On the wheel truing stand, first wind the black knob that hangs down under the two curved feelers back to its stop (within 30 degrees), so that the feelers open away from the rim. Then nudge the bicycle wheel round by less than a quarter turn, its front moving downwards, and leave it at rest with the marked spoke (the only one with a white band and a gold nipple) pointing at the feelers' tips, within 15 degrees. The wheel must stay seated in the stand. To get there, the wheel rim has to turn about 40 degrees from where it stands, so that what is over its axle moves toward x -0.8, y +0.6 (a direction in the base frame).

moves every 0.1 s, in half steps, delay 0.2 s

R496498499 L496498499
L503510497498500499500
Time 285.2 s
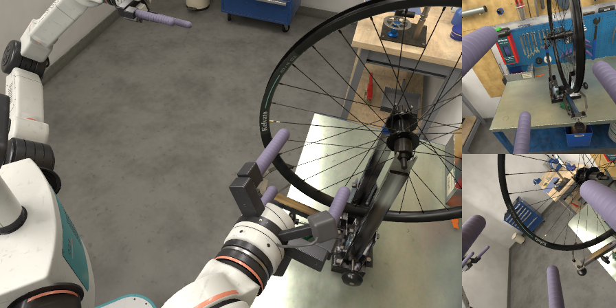C549 R526607333550511586586499450116e467672217 L477613458594507467467496406116e346674494

L512530496497500497500
L524556491494500494500
L534580486490500492500
L538590481487500489500
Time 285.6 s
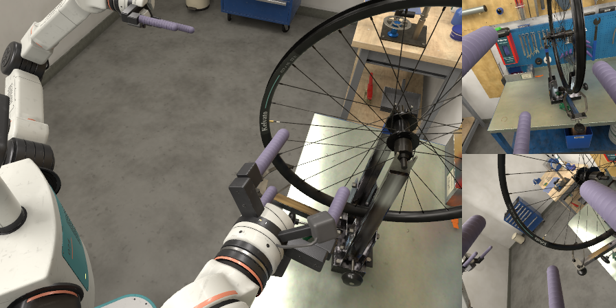C549 R526607333550511586586499450116e467672217 L481620457594504467467494406116e345677494

L540592475485502487500
R498498508497502501500 L540590473485502487500
R498498525496506507500 L540588473484502484500
R498498544492512510500 L538586475483502482500
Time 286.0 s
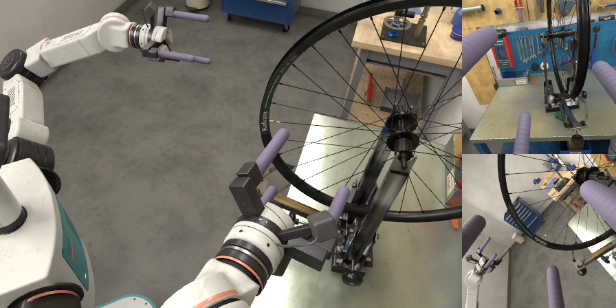C549 R526607334550512585586499449116e467671218 L490640452594492467466487407116e342684494

R495498559490518511500 L535580478483502482500
R496496564489522513480 L530576478483502480500
R497496562492524512500 L527574482483504480500
R497496560492524512500 L525576483485504480500
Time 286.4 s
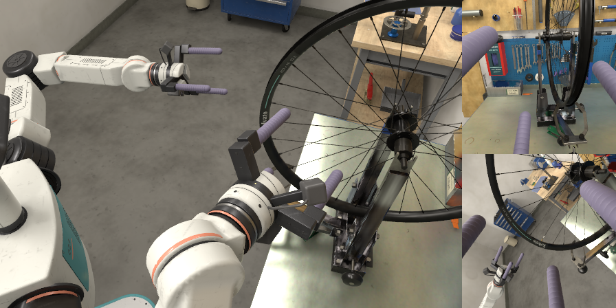C549 R526607346559523578579503439116e472658225 L498658447591475467462480410116e346684495

R496498558492524510500 L521578482486504479500
R496500558492524510500 L518580483486504479480
R495500559494524511500 L516582482488506479500
R495502561494526511500 L514586483490506478500
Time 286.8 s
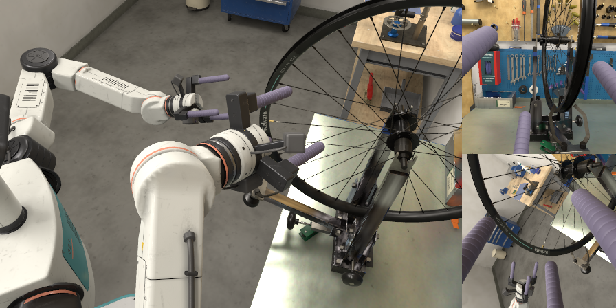C549 R526607359569532564567506426096e475642237 L504676444585458468456476413114e359684498

R495504561492528510500 L514592483490506478500
R492502563492528510500 L514594482490508480500
R490502564494528511500 L516596478490510480500
R488502563494530511500 L516596476490510480500
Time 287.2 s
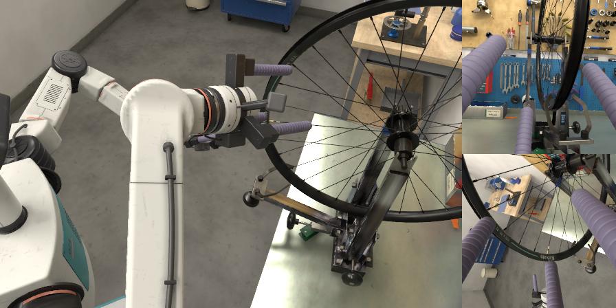C549 R525608373577542547550507413096e474624255 L508697440575443467447477418096e379690499

R486502563495530509500 L519596475489508482500
R488502563496530507500 L521594475487508483500
R488504561498530508500 L522592471485508482500
R490504562498530508500 L523592468484508484500
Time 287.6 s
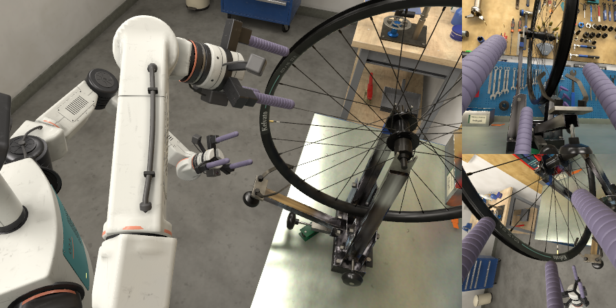C549 R523609388583549527528506404096e468610278 L512719435564430468438479424096e400707493

R493506561498530508500e486486626 L523588457482510484500
R493508561498530506500e497504630 L519582447480514483500
R493510559500528506500e491510623 L514574439482514486500
R491510552501526504500e478510613 L506560437485512489500
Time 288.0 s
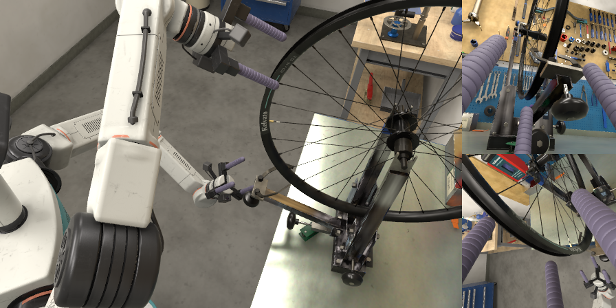C549 R522611403583555507505505400096e463606304 L517739427551418473429478433096e415730477

R486506542500522500500 L500542441489510490500
R483504532500516500500 L497528453492510491500
R487502519502510501500 L496516467
hold
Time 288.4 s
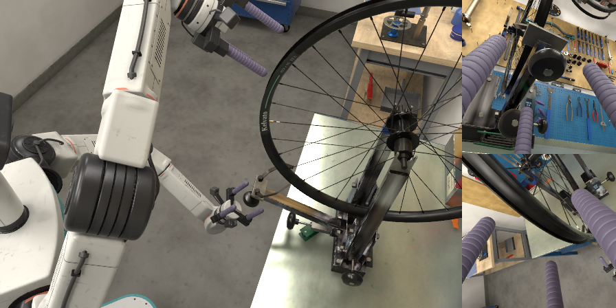C549 R519613413582557492488505401096e457608325 L518750415541412477422478442096e421744462

hold
R501498496
R499498497
hold
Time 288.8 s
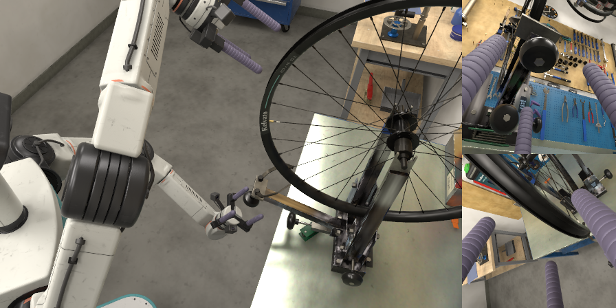C549 R519613414581557492486506401096e456609327 L518751413541412477421478442096e422745460

hold
hold
R499496491 L497496495
hold
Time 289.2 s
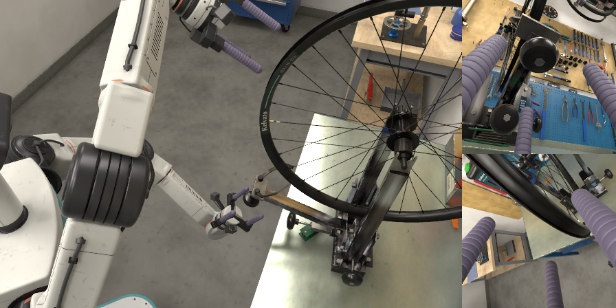C549 R519613415581557492486505401096e456609327 L518751413541412477421478442096e422745460

hold
hold
R497498497
L499494497499500497500
L505474497492498493500
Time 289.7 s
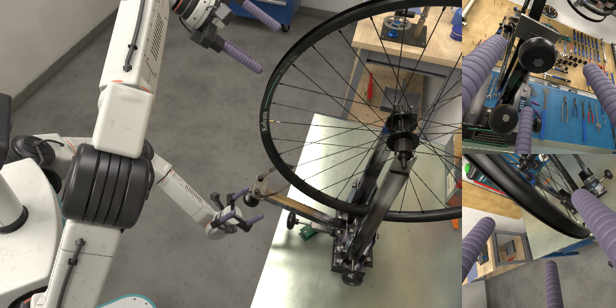C549 R519613414581557492486505401096e456608327 L517750413541412477421478442096e422745461

L512450496483496486478
L515438494480496483500
L515440494482496484500
L512454496489498490500
